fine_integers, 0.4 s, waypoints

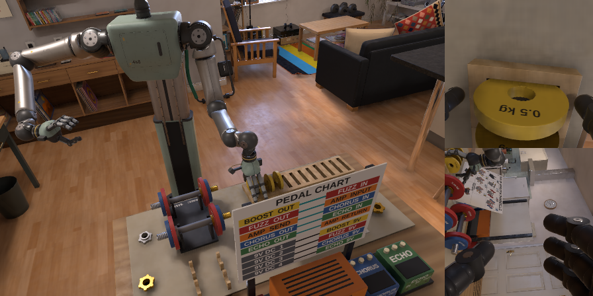R 441 -276 370, 18 98 4, -1 -4 100, 45, tips 0 -32 145, 23 31 146, 0 31 146, -23 31 147. L 487 419 63, 7 2 -100, -94 -33 -8, 102, tips 0 62 145, 23 -103 129, 0 -58 146, -23 -102 129. Base. Camera 1453 372 980, -81 -5 -59, -1 100 -8
44101,-27597,36972,1901,20812,21594,4490,0,-3197,14511,2303,3079,14608,0,3063,14626,-2303,3054,14653,48690,41863,6335,-25095,17868,-755,10190,0,6179,14516,2303,-10266,12914,0,-5781,14640,-2303,-10243,12936,0,0,0

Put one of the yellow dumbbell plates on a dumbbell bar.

44025,-27621,36984,1898,20803,21606,4557,0,-3236,14517,2303,3086,14602,0,3071,14620,-2303,3050,14650,48699,41830,6007,-25054,17844,-772,9521,0,6026,14423,2303,-10266,12815,0,-5648,14639,-2303,-10243,12836,-1,-7,-5
